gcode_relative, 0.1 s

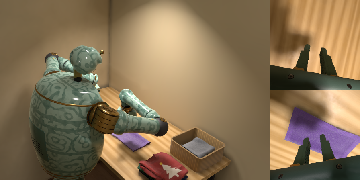R 393 -7 126, 9 -1 -100, -62 78 -6, 24. L 367 361 157, 22 39 -90, 97 -6 22, 24. Base. Camera -548 -1109 1041, 60 68 -42, 76 -64 6

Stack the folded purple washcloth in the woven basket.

T1 G91 G1 X-0.3 Y4.1 Z0.2 A0.4 B0.8 C-3.0 S23.6
T2 G91 G1 X-4.2 Y14.2 Z1.1 A1.6 B0.5 C-0.1 S23.6
